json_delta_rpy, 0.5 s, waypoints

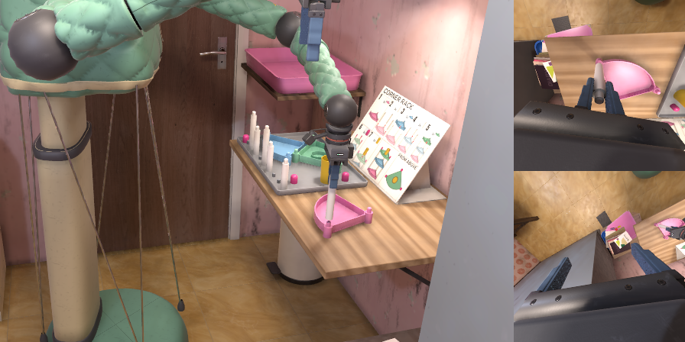R 523 -764 1463, 0 0 -100, 0 100 0, 110. L 684 -303 977, 0 0 -100, -1 100 0, 21. Base. Camera 383 -1832 1712, 5 91 -42, 100 -3 5

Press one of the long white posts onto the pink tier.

{"right": {"position": {"x": 0.2, "y": 0.2, "z": 0.1}}, "left": {"position": {"x": -0.2, "y": -0.1, "z": -26.1}, "grip": 0.00}, "base": {"forward": 0.0, "left": 0.1, "turn_left": 0.0}}
